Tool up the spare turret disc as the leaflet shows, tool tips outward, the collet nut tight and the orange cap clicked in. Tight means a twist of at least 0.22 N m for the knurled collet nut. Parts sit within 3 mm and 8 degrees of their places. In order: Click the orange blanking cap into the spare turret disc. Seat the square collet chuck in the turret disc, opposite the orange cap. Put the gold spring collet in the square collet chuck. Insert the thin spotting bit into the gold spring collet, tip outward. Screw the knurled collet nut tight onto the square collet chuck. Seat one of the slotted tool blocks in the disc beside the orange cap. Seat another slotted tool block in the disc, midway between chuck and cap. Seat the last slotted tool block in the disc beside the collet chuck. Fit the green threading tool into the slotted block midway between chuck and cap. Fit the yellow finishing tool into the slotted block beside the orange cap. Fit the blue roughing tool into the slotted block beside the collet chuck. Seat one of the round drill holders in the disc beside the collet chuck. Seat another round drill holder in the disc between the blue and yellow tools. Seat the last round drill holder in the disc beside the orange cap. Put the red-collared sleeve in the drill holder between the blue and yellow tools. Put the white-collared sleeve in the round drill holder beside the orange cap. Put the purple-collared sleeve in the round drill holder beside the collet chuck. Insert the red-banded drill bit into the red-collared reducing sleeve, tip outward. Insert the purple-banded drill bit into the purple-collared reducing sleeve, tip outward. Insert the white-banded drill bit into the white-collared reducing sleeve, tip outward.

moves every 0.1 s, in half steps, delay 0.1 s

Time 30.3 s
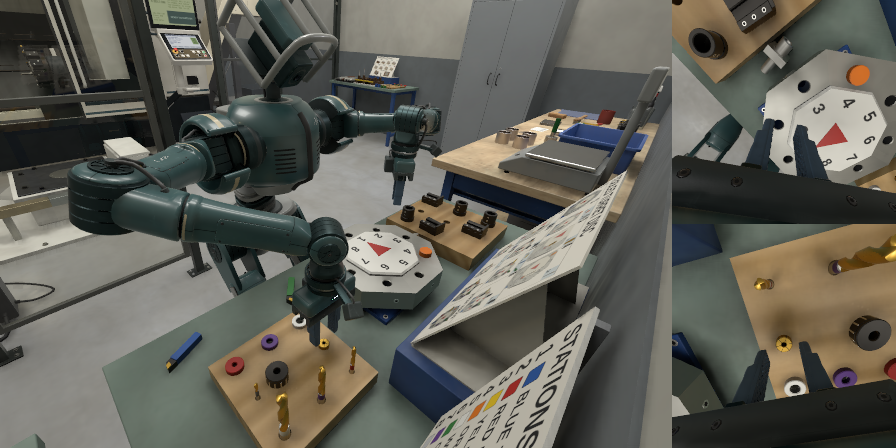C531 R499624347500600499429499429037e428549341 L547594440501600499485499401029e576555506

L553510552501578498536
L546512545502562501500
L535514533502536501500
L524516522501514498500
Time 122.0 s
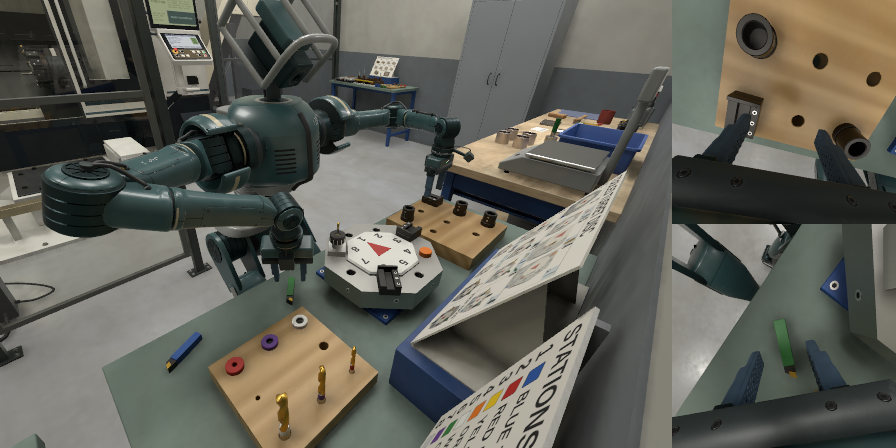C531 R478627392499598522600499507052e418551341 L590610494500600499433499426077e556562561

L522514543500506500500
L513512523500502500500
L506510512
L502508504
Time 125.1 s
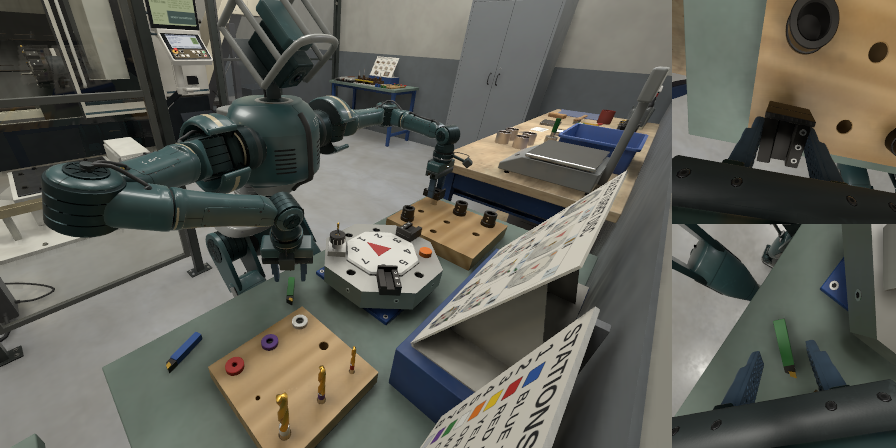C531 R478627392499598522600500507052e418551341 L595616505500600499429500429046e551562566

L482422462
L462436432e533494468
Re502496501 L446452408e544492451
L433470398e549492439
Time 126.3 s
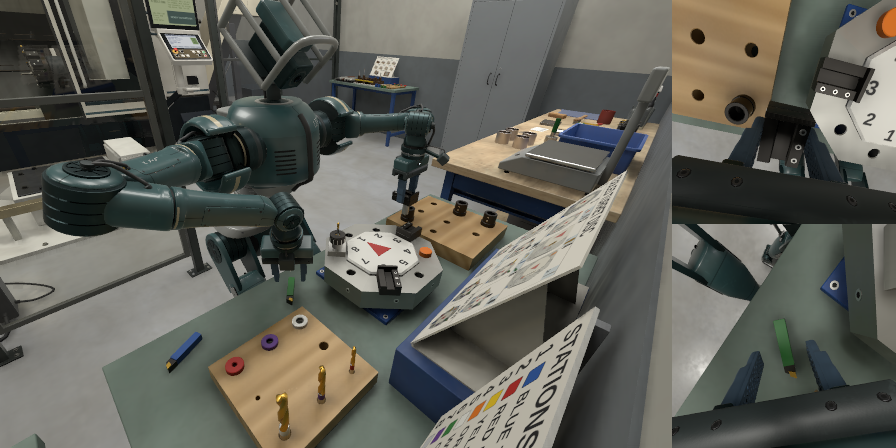C531 R478627392499598522600500507052e418550341 L553600454501600500429501429046e574559527

L390498433
L388498439
L388498444
L401500457
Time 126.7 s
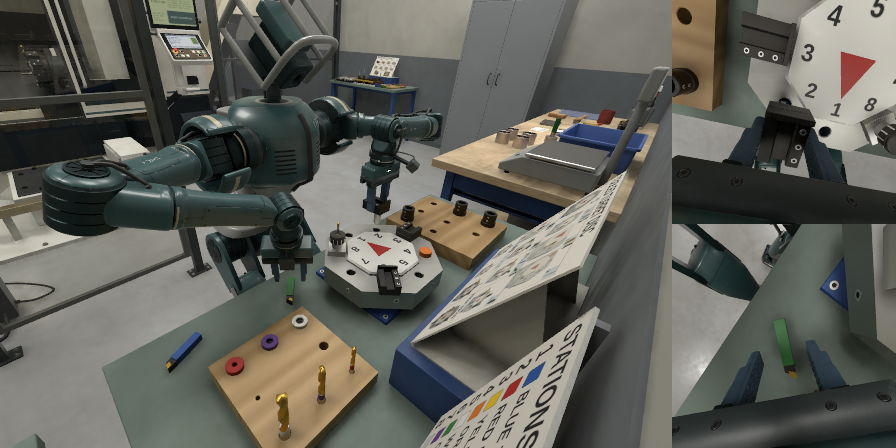C531 R478627392499598522600500507052e418550341 L530600439502600500429501429046e576557501

L418504468
L443506478
L467508487
L484508495
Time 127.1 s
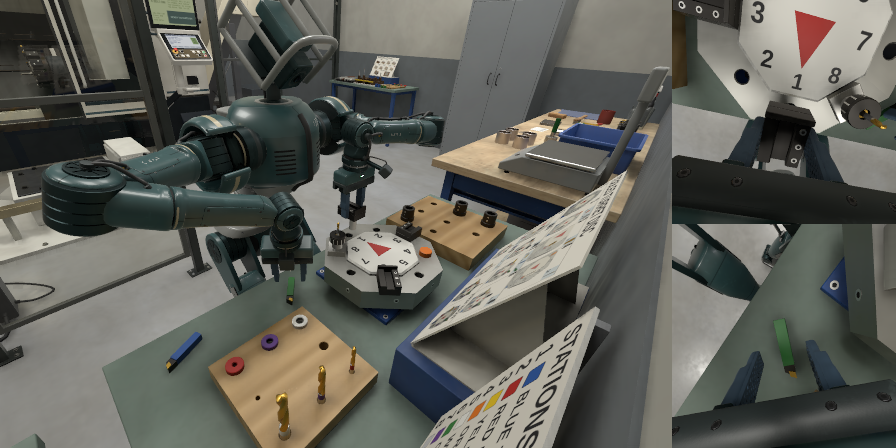C531 R478627392499598522600500507052e418550341 L515602432502600500429501429046e571556482

L493506497
hold
L500498500
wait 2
R498518499500502500482 L500504500
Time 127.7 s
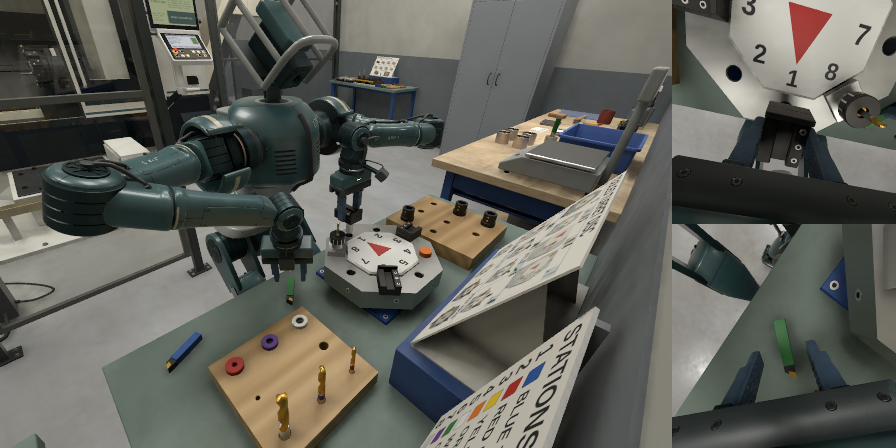C531 R478627392499598522600500507052e418550341 L514604432501600500429501429046e570557480

R500534497500504500500e505524497 L500512500
R500536497e505528497 L500518500
R498528499e500524497 L499520502
R500518500 L499528502
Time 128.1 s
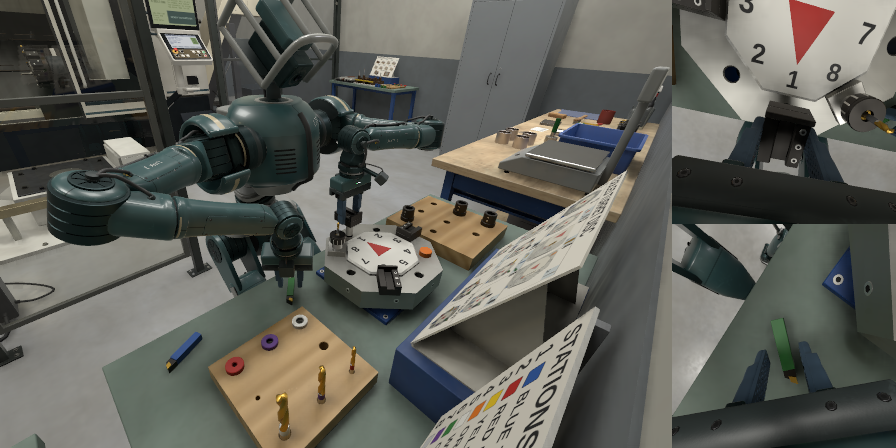C531 R477633391499598522600500505034e419554341 L514607432501600500429501429046e570558480

R500510500 L500534500
L500532500
L500522500
L500512500
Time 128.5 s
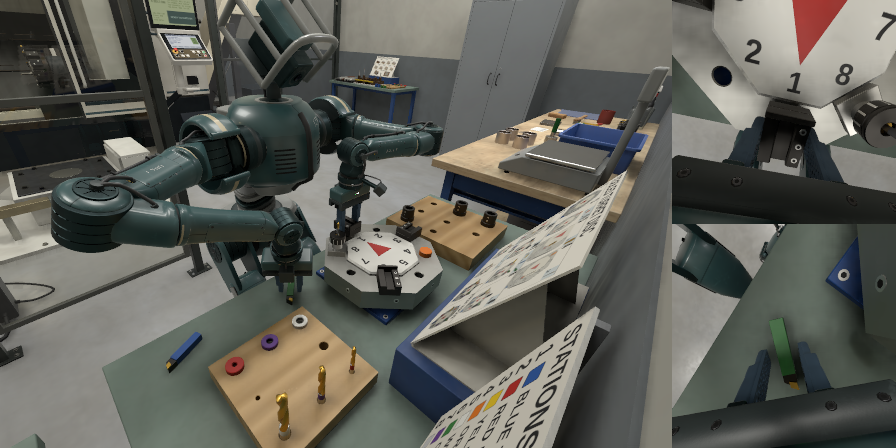C531 R477636391499598522600500505034e419556341 L514614432501600500429501429046e570563480

R500500500 L500506500
hold
hold
R500500500500500500466 L500500500502500501514
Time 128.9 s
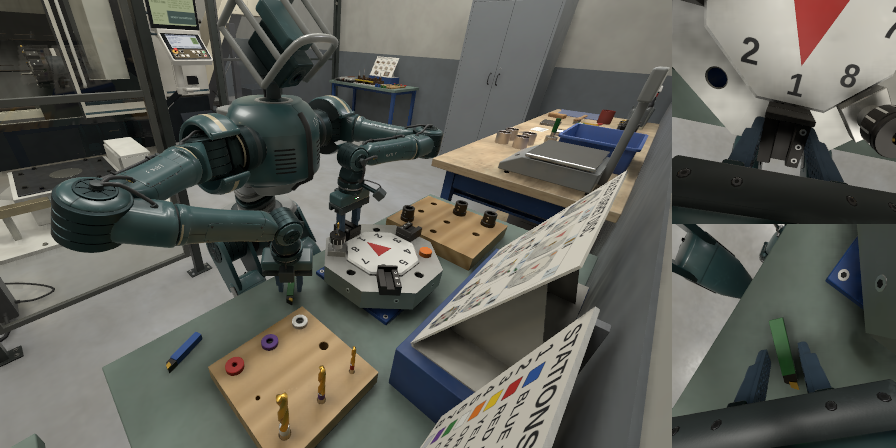C531 R477636391499598522600500505034e419556341 L514617432501600500429501429046e570564480

hold
hold
hold
hold
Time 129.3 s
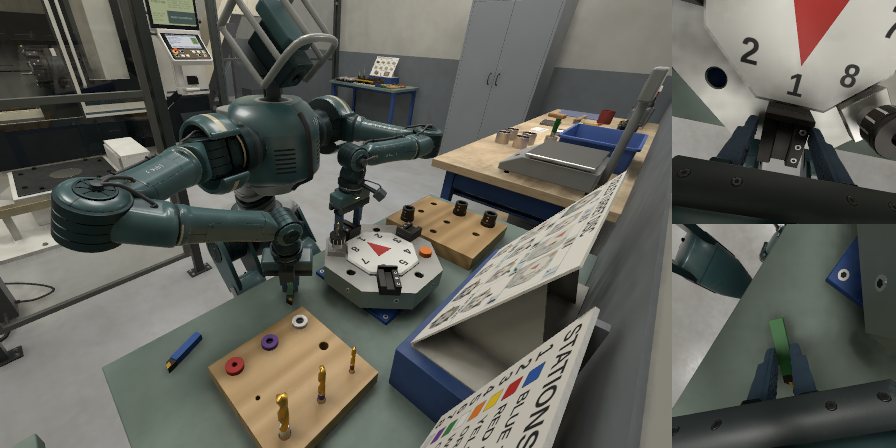C531 R477636391499598522600500505016e419556341 L514616432501600501429501429060e570564480

hold
R500496500 L500498500
R500482500 L500482500
R503460500 L502462501
R514436496 L506446502
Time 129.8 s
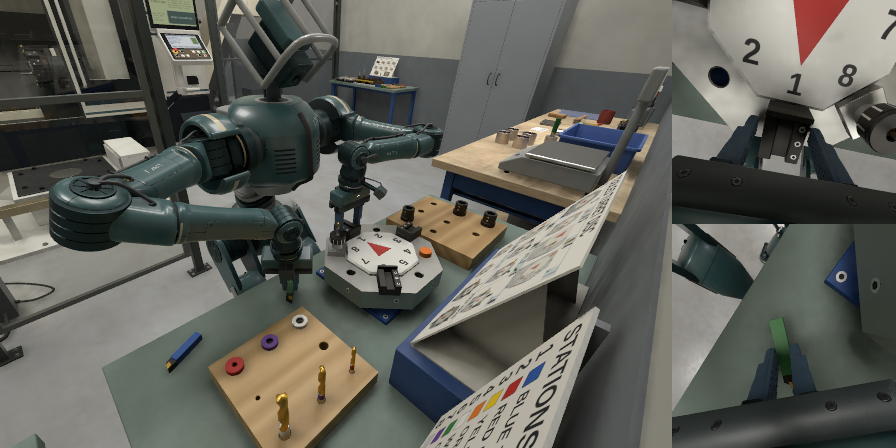C531 R477633391499598522600500505016e419556341 L514614432501600501429501429060e570563480

R527418491500502500500 L518442507
R551416484 L550456517500496500500
R573424476500502500500e554456502 L580476531500494500500
R592438471 L600494539500494500500
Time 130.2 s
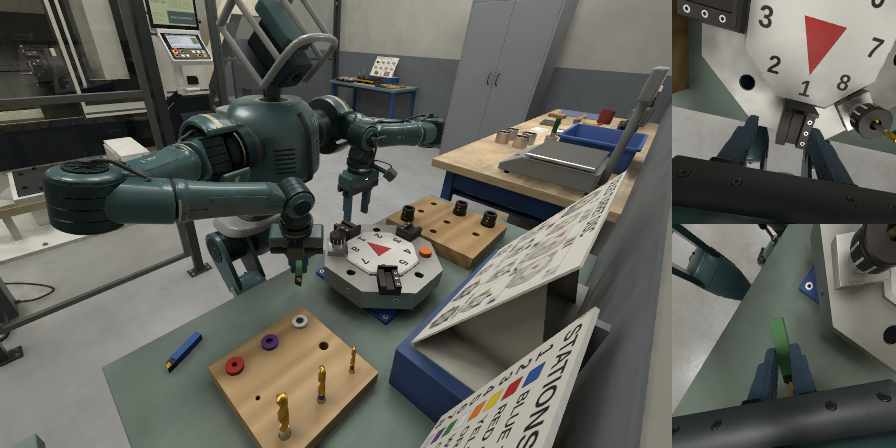C531 R485617389500598522600499504016e420550341 L521603435501600500431501428060e572558485

R602452469500504500500 L609502543500492500500e518504612
R609466466 L611506547500492500500e510504616
R611472466500504500500 L611506550498492499500
R609476466 L611508550500492497500
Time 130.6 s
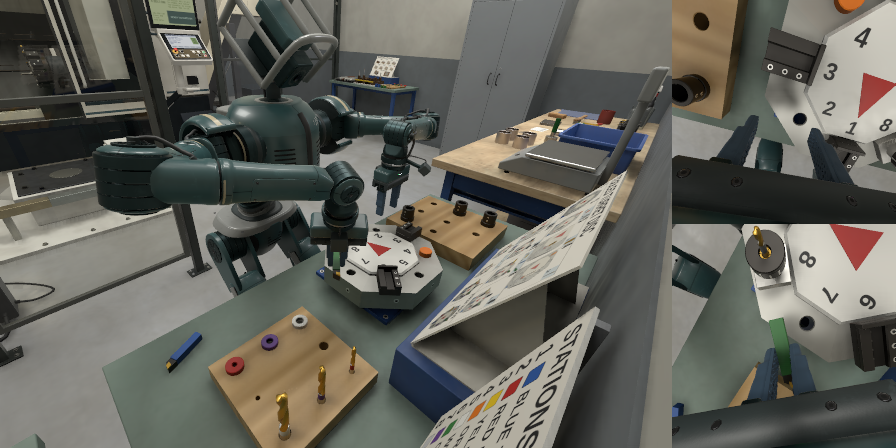C531 R508607382499598522600500502016e437542342 L544604445500600500434500424060e576559509

R603480467498502499500 L610506552501492498500
R588486470498502499500 L608506553501492498500
R569492478 L609506556500490500500
R545500485500502497500 L605506558500490500500
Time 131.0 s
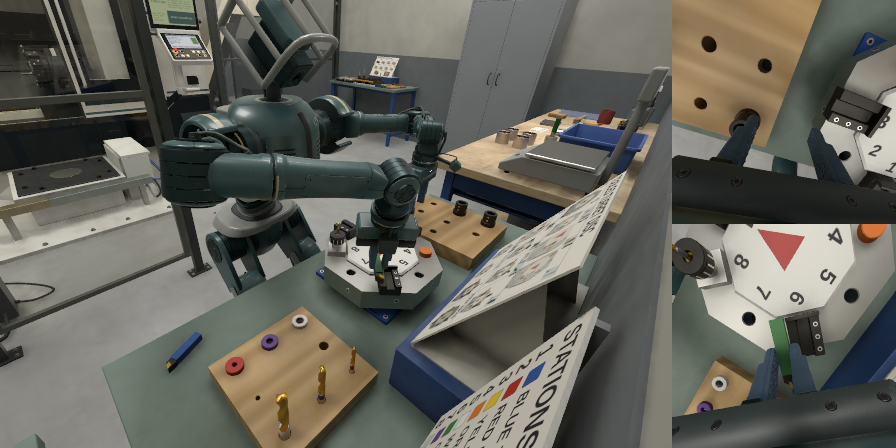C531 R528603376499598522600501500016e455541347 L567605457500600500439500421060e573561529

R529506490 L605506558501492498500
R513508493 L605506561501492498500
R505508497 L604506562501492498500e487496536
L601506563500492497500e488494528
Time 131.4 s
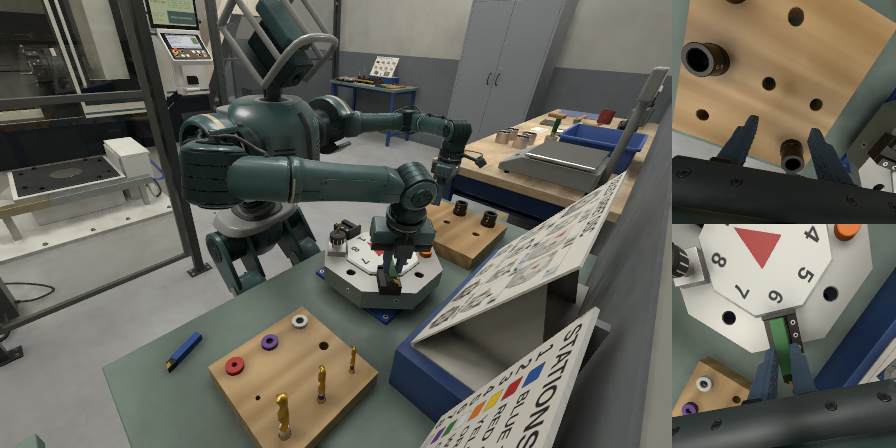C531 R534604374500598522600500500016e461543349 L590606470499600500445499417060e569562541

L598506560500492497500e491498518
L581508552500494500500e495502509
L562510541500496500500e499500504
L542512528
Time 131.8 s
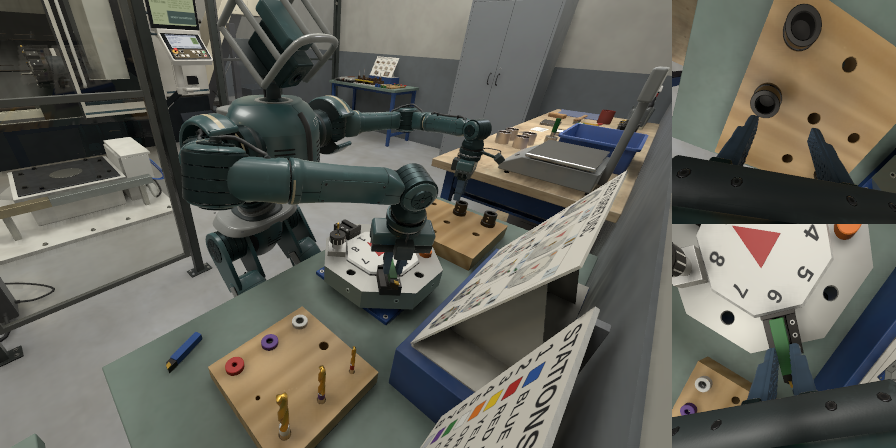C531 R534605374500598522600500500016e461543349 L609608483499600499449499414060e567561545

L525512517
L512512507
L506508502
hold
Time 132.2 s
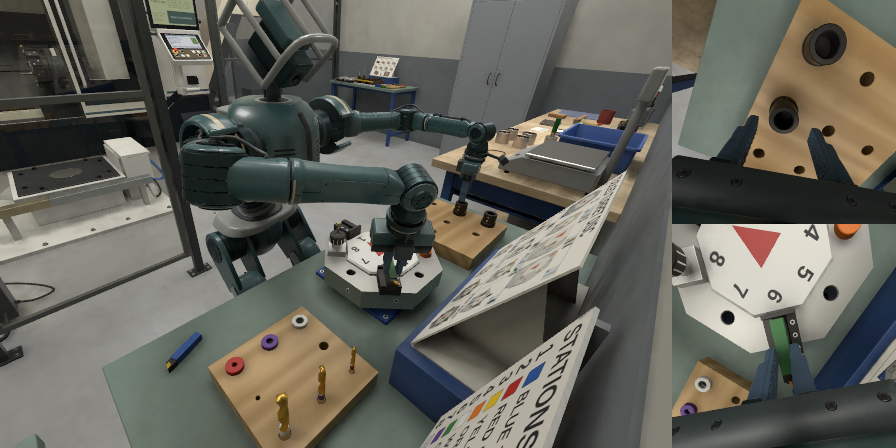C531 R534605374500598522600500499016e461543349 L614610486500600499449499414060e567562545

hold
hold
R502506501
R502514501502498501500 L500500500
R502518501
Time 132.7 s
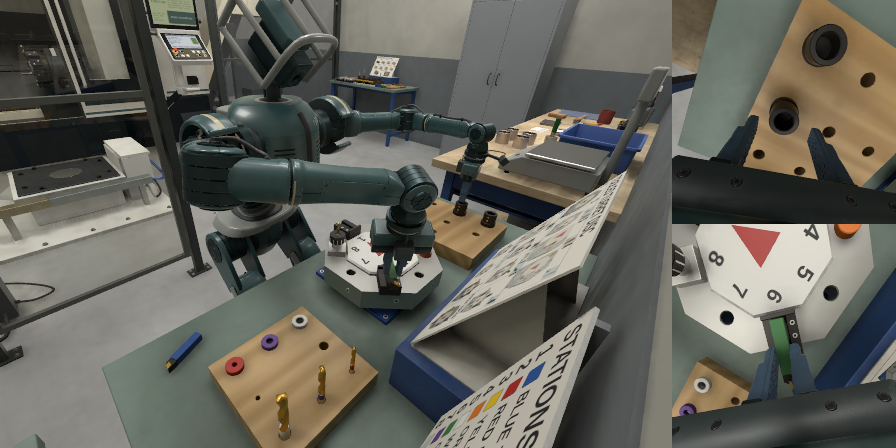C531 R534606374500598522600500500016e461543349 L614611486500600499449499414060e567562545

R502518501
R500518500
R499518502
R500512500
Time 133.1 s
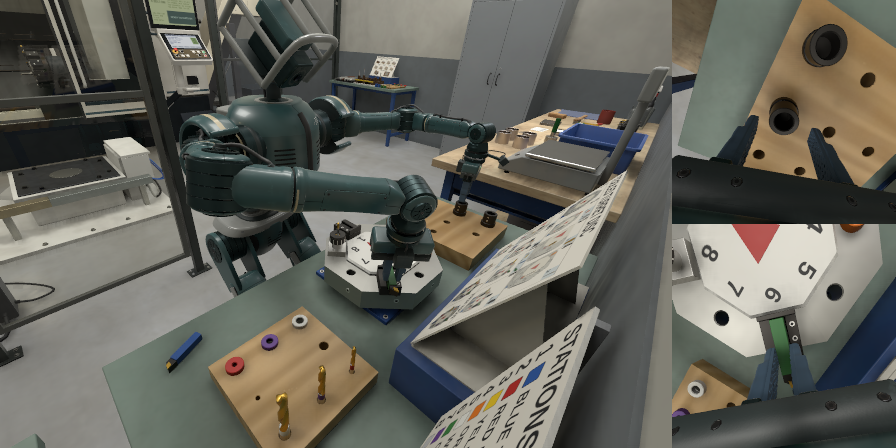C531 R534610374499597523600501500016e462545349 L614611486500600499449499414060e567562545

R500506500
R500502500
R500502500
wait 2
R500502500500500500519
hold
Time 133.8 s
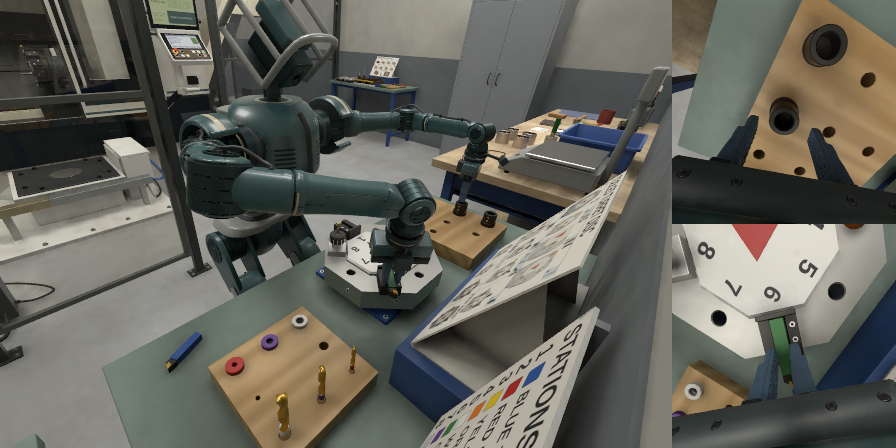C531 R534611374500597523600500500016e462546348 L614611486500600499449499414060e567562545

hold
hold
R500500500
hold
